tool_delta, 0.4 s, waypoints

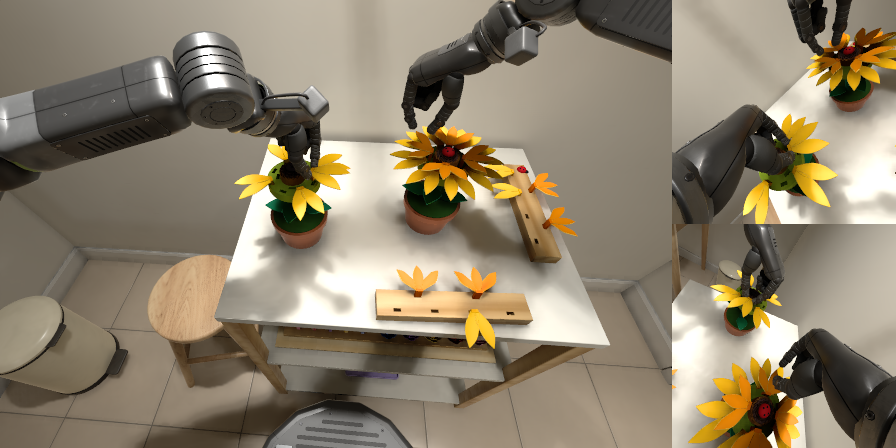R 142 310 446, 0 100 0, -91 0 41, 7, tips 15 31 125, 15 62 126, 7 44 74, -10 40 66, -22 40 59. L -44 356 395, 14 99 -4, -38 2 -92, 3, tips 15 -33 124, 16 -57 125, 6 -44 72, -10 -41 64, -21 -39 58. Base. Head 5 49. Camera 1359, 0 79 61, 100 0 0

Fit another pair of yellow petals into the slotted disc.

R500500500500500500499t500500500i499500500m500500499r500500499l500500499 L500500502497501499498t500499500i500501500m500500500r500500500l500500501 B500500500 E499500
